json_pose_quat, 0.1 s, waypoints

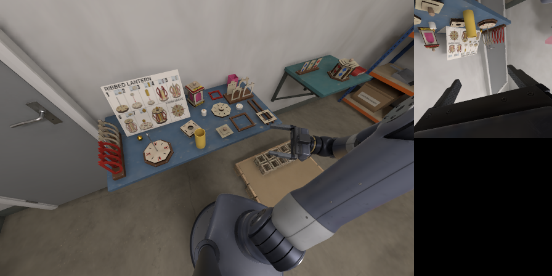R 381 37 258, -10 99 -10, -98 -12 -15, 109. Base. Camera 7 177 717, 52 19 -83, 35 -94 0
{"arm": {"position": [0.381, 0.037, 0.258], "rotation": [0.486, -0.587, 0.452, 0.463], "gripper": 0.109}, "base": [0.000, 0.000, 0.000]}

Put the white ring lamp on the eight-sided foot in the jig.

{"arm": {"position": [0.467, 0.053, 0.193], "rotation": [0.405, -0.828, 0.285, 0.264], "gripper": 0.069}, "base": [0.000, -0.001, 0.000]}
